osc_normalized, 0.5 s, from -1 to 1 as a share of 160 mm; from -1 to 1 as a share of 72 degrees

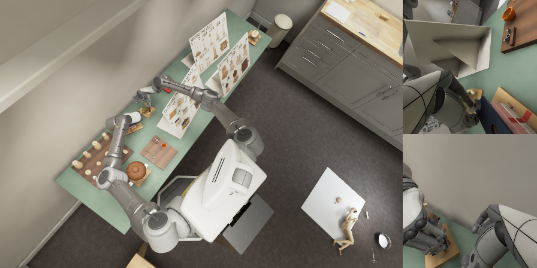R 723 -146 867, -31 53 -79, 87 50 0, 30, tips 14 19 122, 16 83 123, 7 47 80, -11 43 71. L 689 -70 836, 42 -26 -87, 42 91 -6, 5, tips 16 -35 134, 17 -67 136, 7 -45 77, -11 -44 70. Base. Camera 147 204 2151, 12 -37 -92, -69 -70 19

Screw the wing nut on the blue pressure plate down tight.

[0.000, 0.000, 0.000, 0.000, 0.000, 0.000, 0.43, 0.000, 0.000, 0.000, 0.000, 0.000, 0.000, 0.000, 0.000, 0.000, 0.000, 0.000, 0.000, -0.019, 0.008, 0.125, 0.000, 0.000, 0.000, 0.89, -0.002, -0.001, 0.008, 0.000, 0.000, 0.000, -0.005, -0.010, 0.014, 0.000, 0.000, 0.000, 0.000, 0.000, 0.000]
